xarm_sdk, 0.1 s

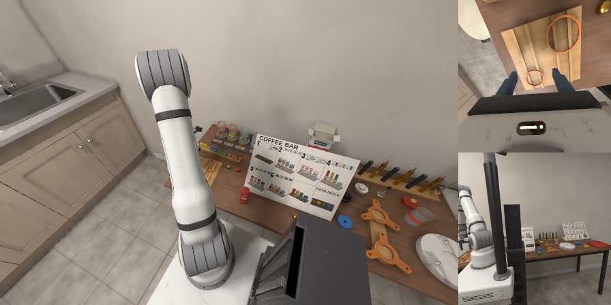R 371 -362 99, 0 -1 -100, -99 10 0, 74. Base. Head -66 47. Camera -44 77 757, 28 -62 -73, -91 -41 0
arm.set_servo_cartesian([371.5, -361.8, 98.8, -179.8, -0.6, -96.0])
arm.set_gripper_position(571)
base.move(0.0, 0.0, 0.0)
head.move(-65.8, 47.0)

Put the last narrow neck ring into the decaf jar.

arm.set_servo_cartesian([383.5, -322.6, 89.6, -179.6, 0.1, -91.5])
base.move(-0.2, 0.0, 0.0)
head.move(-65.7, 47.0)
